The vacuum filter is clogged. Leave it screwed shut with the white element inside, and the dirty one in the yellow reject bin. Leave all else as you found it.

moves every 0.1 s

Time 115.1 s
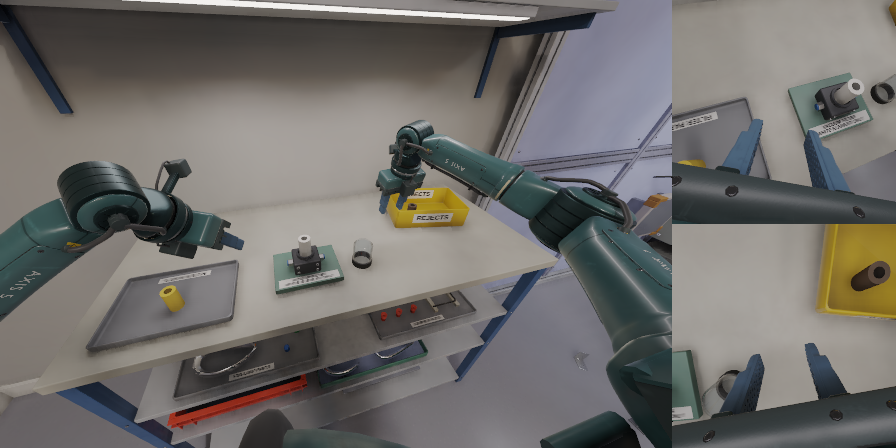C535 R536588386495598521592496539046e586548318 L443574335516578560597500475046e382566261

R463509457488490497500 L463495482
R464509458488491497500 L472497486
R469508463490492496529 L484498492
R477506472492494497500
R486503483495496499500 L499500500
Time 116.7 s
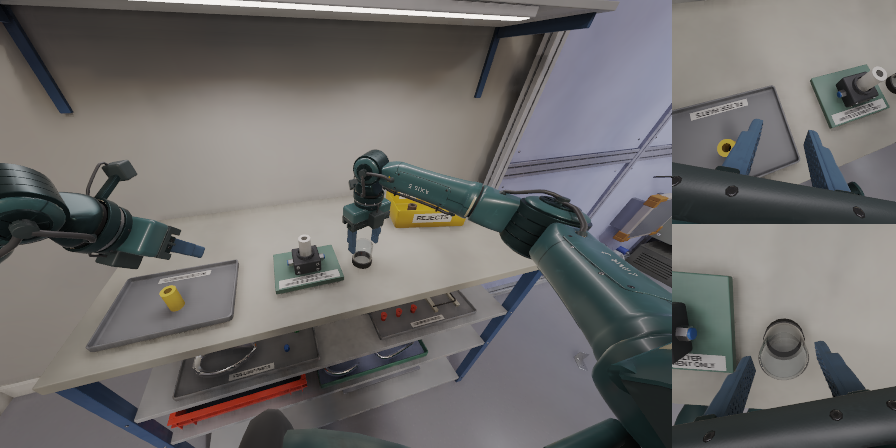C535 R517603364500600500584500555066e578553320 L431572329516579560597500475046e375564249

R500524500
R500518500
R500513500
R500506500
hold
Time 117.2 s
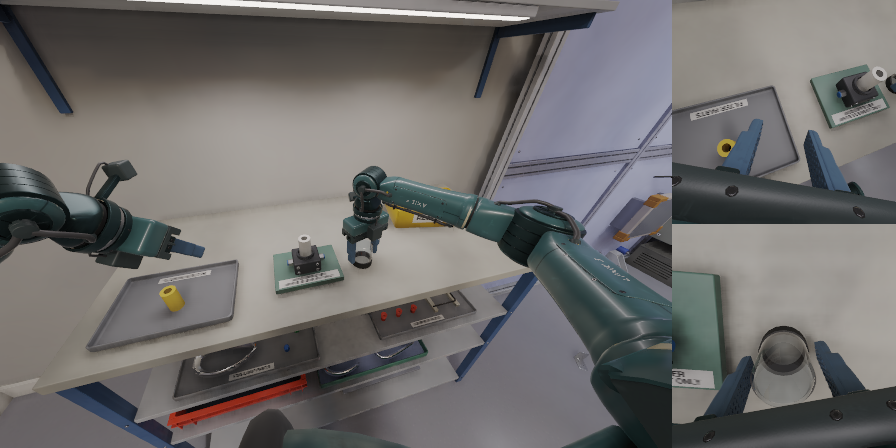C535 R517610364500600500584500555066e578556320 L431572329516579560597500475046e375564249

hold
R500500500500500500476
hold
hold
hold
hold
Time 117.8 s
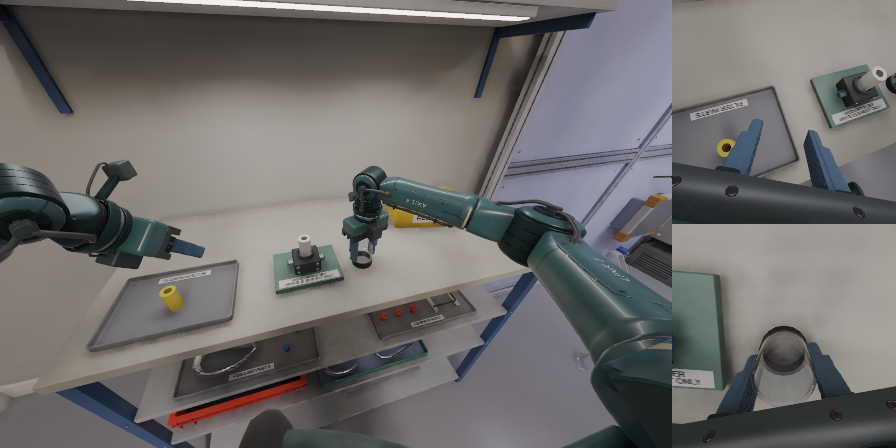C535 R517610364500600500584500555050e578556320 L431572329516579560597500475046e375564249

hold
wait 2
R500492500500497500500
R500482500500493500500
R500469500500489500500
R500460500500485500500
